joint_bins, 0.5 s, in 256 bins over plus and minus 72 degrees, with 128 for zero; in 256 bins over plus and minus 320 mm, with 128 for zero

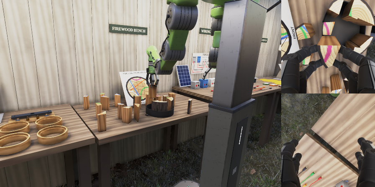R joints 62 -14 76 52 118 150 20, 276 -569 252, 0 0 -100, 81 58 0, 126, tips 18 -74 147, 18 74 147, -18 74 147, -18 -74 147. L joints -32 28 16 67 122 147 140, 519 -80 212, -2 -2 -100, -97 22 2, 38, tips 19 27 146, 18 -27 146, -18 -16 146, -18 16 146. Torso joints 801. Base. Camera -432 888 484, 72 -65 -25, -66 -75 2

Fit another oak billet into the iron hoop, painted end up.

128 128 128 128 128 128 128 255 128 128 128 128 128 128 128 128 128 128 128 128 128 131 113 126 147 102 147 46 128 128 128 128 128 128 128 128 128 128 128 128 128 128 128 128
